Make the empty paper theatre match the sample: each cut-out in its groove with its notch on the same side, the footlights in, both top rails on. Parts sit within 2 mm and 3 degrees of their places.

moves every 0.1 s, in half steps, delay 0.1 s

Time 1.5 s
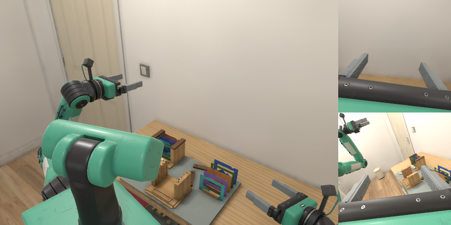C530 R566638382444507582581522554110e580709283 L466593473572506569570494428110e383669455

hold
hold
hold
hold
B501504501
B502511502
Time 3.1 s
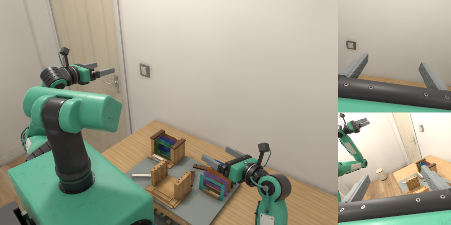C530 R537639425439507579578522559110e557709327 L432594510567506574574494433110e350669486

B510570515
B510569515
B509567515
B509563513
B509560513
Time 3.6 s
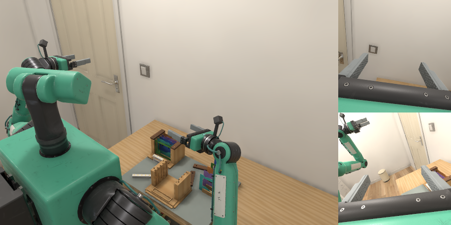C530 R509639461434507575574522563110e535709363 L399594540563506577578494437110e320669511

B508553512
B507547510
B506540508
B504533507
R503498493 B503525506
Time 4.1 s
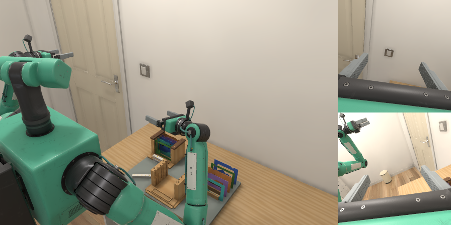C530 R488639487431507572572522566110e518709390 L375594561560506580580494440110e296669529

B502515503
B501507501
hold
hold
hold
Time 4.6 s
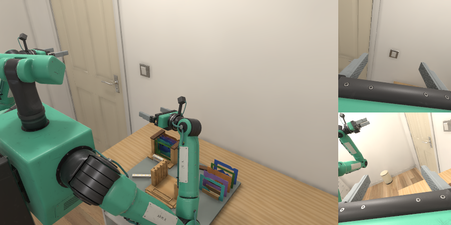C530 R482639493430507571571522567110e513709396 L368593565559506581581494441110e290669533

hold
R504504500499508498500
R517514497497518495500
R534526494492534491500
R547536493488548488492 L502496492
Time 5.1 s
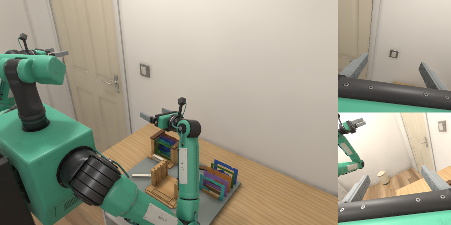C530 R484640493435509576575521562110e513709394 L368594566559506581581494441110e290669533

R558546491483558487500e503500442
R565550491480566486485e497502453
R567550490478568490500e494504471
R567552488477570493491e489508490
R568552485476568496500e486512511
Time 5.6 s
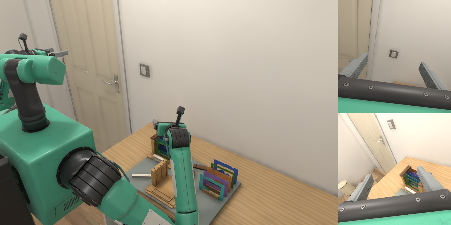C530 R500652491485528595598518510094e514709380 L368593565559506581581494441110e290669533

R569552482476570498496
R567552479475570501500
R561548477477566504492e513488534
R549540480481554507500e580428494
R540534481484544508500e617382474
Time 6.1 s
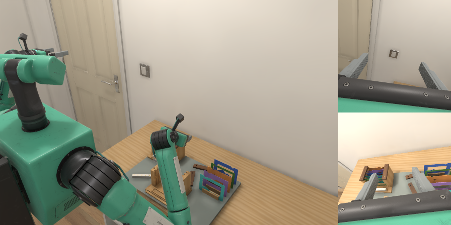C530 R517666487541547578584513447073e512711385 L368594565559506581581494441110e290669533

R539532479485540507500e602382483
R539532479486542508492e568410508
R546540475485554514500e541438529
R547544474484562516492e522462545
R542542477486556515500e518468541
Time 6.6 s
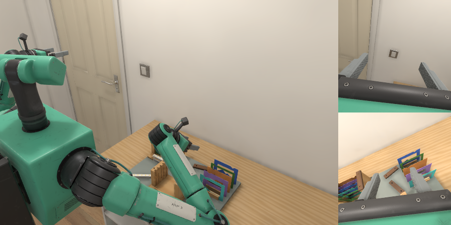C530 R529676482565560547553510415065e534686384 L368593565559506581581494441110e290669533

R535538481490550515500e537428527
R535538477491550517492e554378519
R544542471492560521500e549370519
R547546469496568524492e528406523
R545548470498570524500e513446518
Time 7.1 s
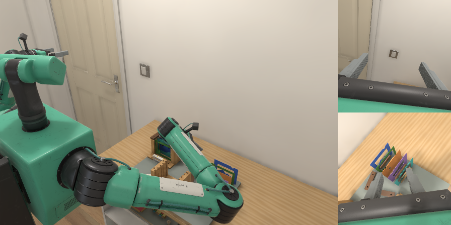C530 R540688477568573505502505400049e544663392 L368593565559506581581494441110e290669533

R538550475500566523491e507468515
R536552478504562523500e504472511
R529554482504552519492e504476507
R522556487506538513500e503480505
R512550493504522507496e502484508
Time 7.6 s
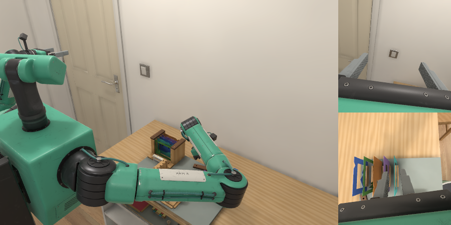C530 R550702471543586472445500416024e546652395 L368593565559506581581494441110e290669533

R504536495502510503500
R498522497
hold
R499502498
hold
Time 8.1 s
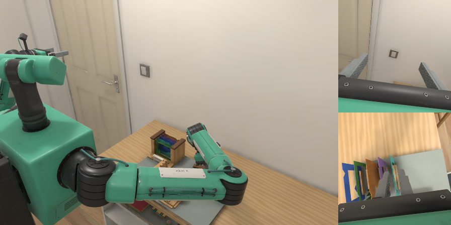C530 R552711470537587469437500423020e546651395 L368593565559506581581494441110e290669533

hold
hold
hold
R500496496
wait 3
R498506501
R498514504
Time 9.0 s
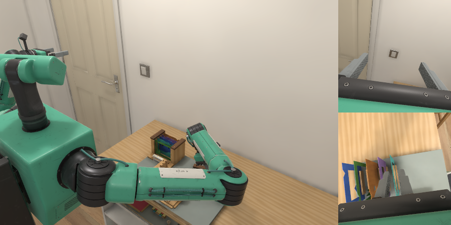C530 R552711470538587469437500422020e546651395 L368593565559506581581494441110e290669533

R497526507502500499500
R498536508
R499542505
R498542501
R499532498
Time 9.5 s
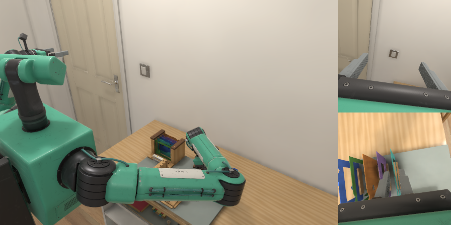C530 R552719472538587470437500422020e545655397 L368593565559506581581494441110e290669533

R499520498
R499510498
hold
R501498497
R501498497500500500480
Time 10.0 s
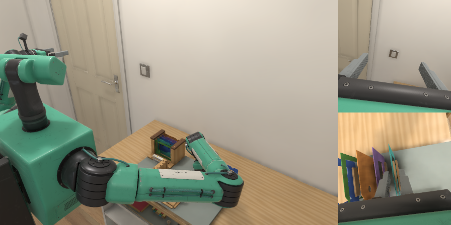C530 R552724472538587470437500422020e545658398 L368593565559506581581494441110e290669533

hold
R499498498
hold
hold
hold
R499490498
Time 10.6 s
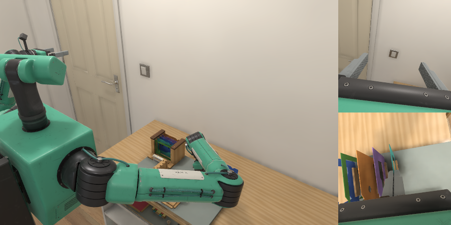C530 R552724472538587470437500422000e545658398 L368593565559506581581494441110e290669533

R499478498
R501458497
R501438497
R501416497e509456499
R499404498e512430500
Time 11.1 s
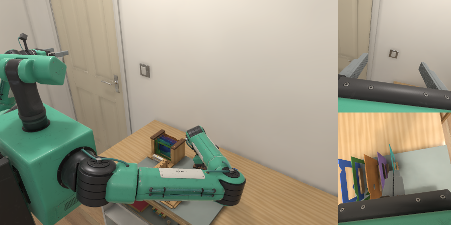C530 R552713472538587470437500422000e546654397 L368593565559506581581494441110e290669533

R496408500500492500500e510422501
R491420501501482502500e507420500
R483444503501466502500e505430492
R475464506501452502500
R468480510501440502500
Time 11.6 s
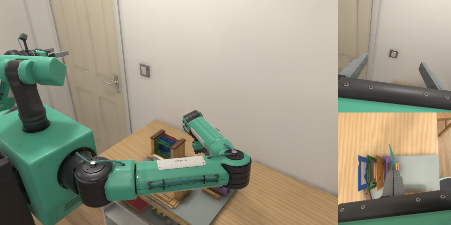C530 R549693473543588478453501412000e548635396 L368593565559506581581494441110e290669533

R466494509500432504500
R464494510500428504500
R462494511502430503500
R459496513502430503500
R458496511499430503500
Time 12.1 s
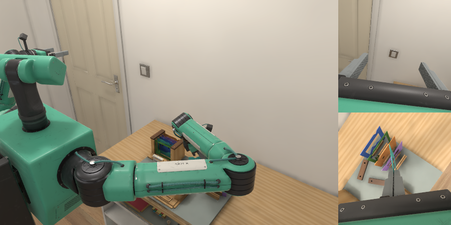C530 R539691477545589507515500401000e549632388 L368593565559506581581494441110e290669533

R457496510499430503500
R459494509499432503500
R457494510499430503500
R456496508499430503500
R455496506499428503500e498496473
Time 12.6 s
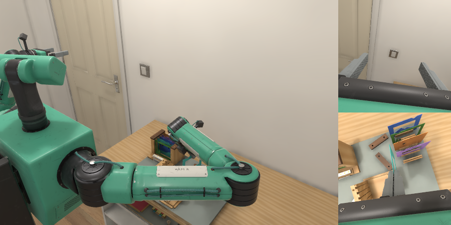C530 R528690480531590531572499430000e549633379 L368593565559506581581494441110e290669533

R453494507499428503500e497492476
R455494506499430503500e498494485
R454496505499430503500e498498489
R454492505498428501500
R454494502498430501500
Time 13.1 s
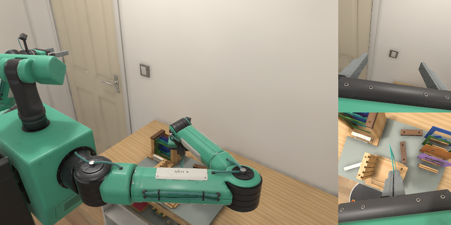C530 R515689482505591542599500490000e548631373 L368593565559506581581494441110e290669533

R454494502498430501500
R453494500500428500500
R453494500500428500500
R455496499500430500500e501498532
R464502498498442501500
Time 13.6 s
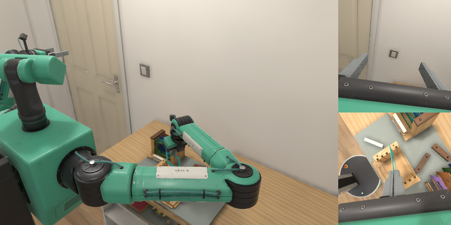C530 R503688483479591535585499553000e548632377 L368593565559506581581494441110e290669533

R471506499500452500500
R480508498500468500500
R489508497500484500500
R495504496500494500500
hold
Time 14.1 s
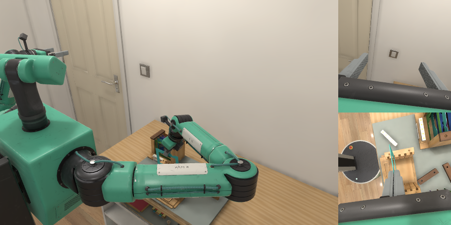C530 R497690483470592526564499577000e549633383 L368593565559506581581494441110e290669533

hold
hold
R500508496
R498520497501500497500
R498522497
R499520498
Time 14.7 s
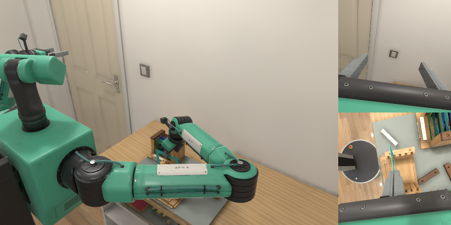C530 R497693483470592526563499577000e549634383 L368593565559506581581494441110e290669533

R501516497
R499512498
R497508499
R496508500
R499508498501500502500
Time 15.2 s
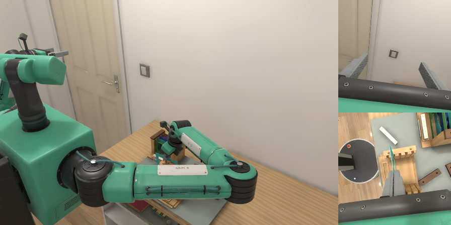C530 R497697483471592526563499577000e549636383 L368593565559506581581494441110e290669533

R502508496504500502500
R503512493506500506500
R505516492507500508500
R505528492508500509500
R506538494508500509500e499516482
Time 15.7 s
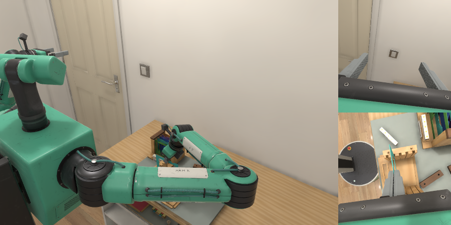C530 R497700483467590529563498577000e548638381 L368593565559506581581494441110e290669533

R504554495
R502564496
R501564497501500502500
R501554497
R501538497
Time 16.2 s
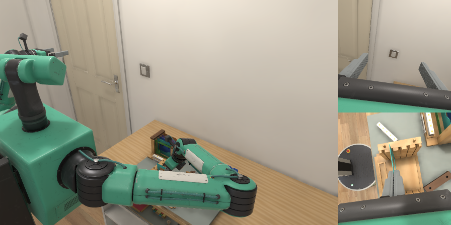C530 R499715482463587532563499578000e548645379 L368593565559506581581494441110e290669533

R499522498
R499508498
hold
hold
R501500497500500500510
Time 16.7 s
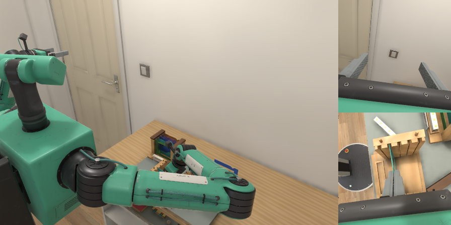C530 R499721482463587532563499578000e548647380 L368593565559506581581494441110e290669533

R501500497500500500509
hold
hold
hold
hold
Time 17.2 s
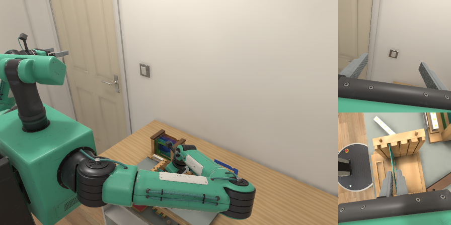C530 R499721482463587532563499578008e548648380 L368593565559506581581494441110e290669533

hold
R499490498
R499480498
R501464497
R503448498
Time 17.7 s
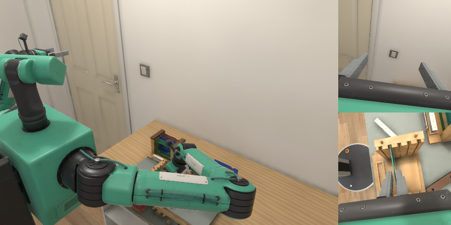C530 R499719482463587532563499578008e548647379 L368593565559506581581494441110e290669533

R515442498
R533448497
R559464497e500482481
R577484496e500486484
R590500495
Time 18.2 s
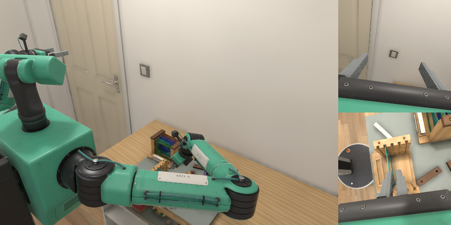C530 R508707482463587532563499577008e548642375 L368593565559506581581494441110e290669533

R596508496
R597510495
R599508494502500499506
R597510495
R597510495
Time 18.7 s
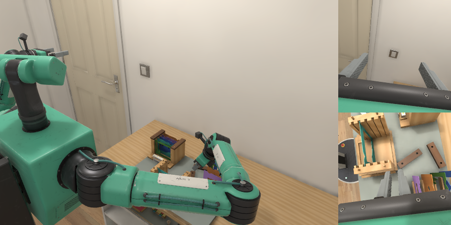C530 R534709481463587532563498578014e548642372 L368593565559506581581494441110e290669533

R588508496501500502500
R575506497501500502506
R550504498e501498518
R531502498
R515500498
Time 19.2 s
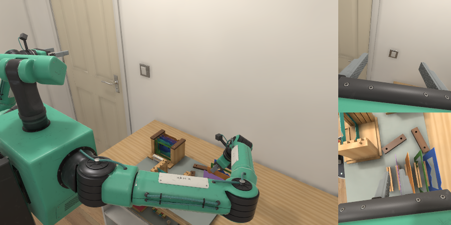C530 R554711480461587532563499578020e548644375 L369593565559506581581494441110e290669533

hold
hold
R499504498
R499514498
R498528497
R498538497501502497500
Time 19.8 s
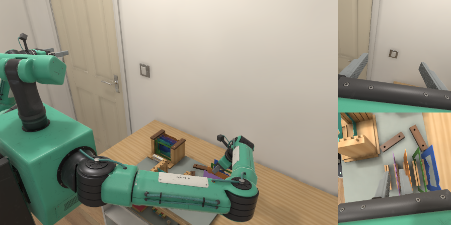C530 R555713480462587532563499578020e548644376 L368593565559506581581494441110e290669533

R498542497
R498540497
R499530498
R499518498
R499508498
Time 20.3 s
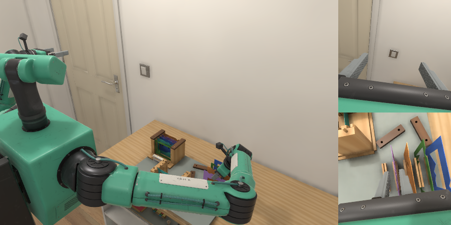C530 R555723480463587533564498577020e547648377 L369593565559506581581494441110e290669533

hold
hold
R499498498500500500480
hold
hold
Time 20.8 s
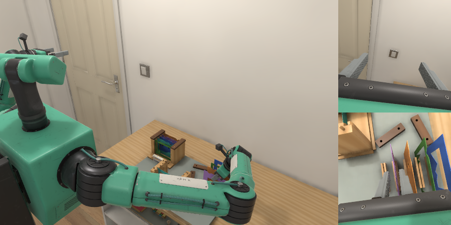C530 R555724480463587533564498577012e547649377 L368593565559506581581494441110e290669533

hold
hold
hold
R499488498
R499476498
